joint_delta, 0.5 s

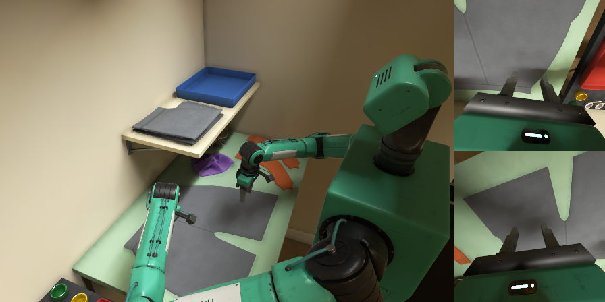R joints 44 41 -57 119 57 -103 61, 485 -180 141, 6 0 -100, -5 100 -1, 50. L joints 61 33 -71 97 59 -91 61, 619 151 136, 14 1 -99, -6 100 0, 50. Torso joints 724. Base. Camera 94 613 953, 43 -71 -56, -85 -53 2

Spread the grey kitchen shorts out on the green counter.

R561393378499474507625500 L499493495464457542494500 T499 B500500500
